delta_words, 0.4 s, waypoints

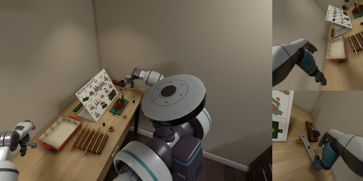R -13 950 1264, 8 99 7, -49 -3 87, 26, tips 24 26 133, 25 91 135, 9 54 93. L -541 730 447, -28 95 9, 18 15 -97, 119, tips 21 14 152, 30 -130 154, 6 -130 154. Base. Camera 1011, 4 63 78, 100 -6 0

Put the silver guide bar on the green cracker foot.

R left 18 down 5 away 2 cw 16 tipleft 3 close 2t500501500i500498500m499500500 L right 0t500500500i500500500m500500500 B500500500
